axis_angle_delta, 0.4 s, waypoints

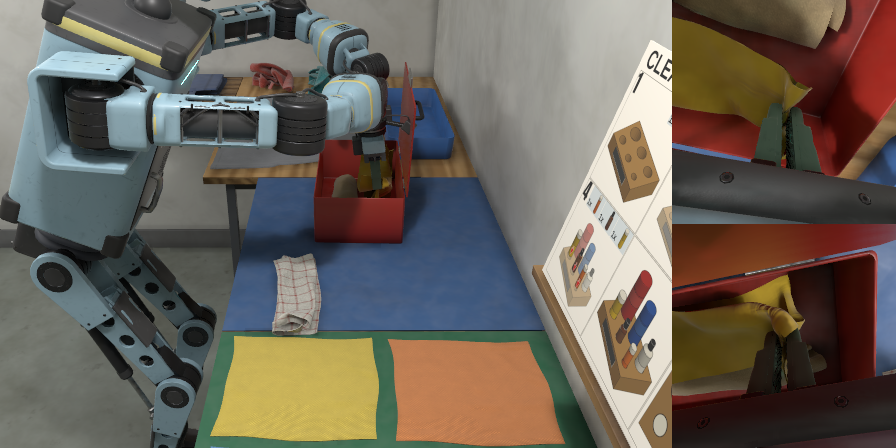R 541 62 116, 12 -1 -99, 2 -100 2, 7. L 546 244 116, 9 0 -100, -3 100 -1, 6. Base. Camera 460 -1312 769, -1 87 -48, 100 1 0

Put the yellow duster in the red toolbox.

right position: 0.2 0.0 -2.8; rotation: 0.55 -0.80 0.24 0.1; gripper: 0.4
left position: 0.1 -0.1 -2.8; rotation: -0.35 -0.87 0.36 0.1; gripper: 0.7
base: 0.0 0.0 0.0
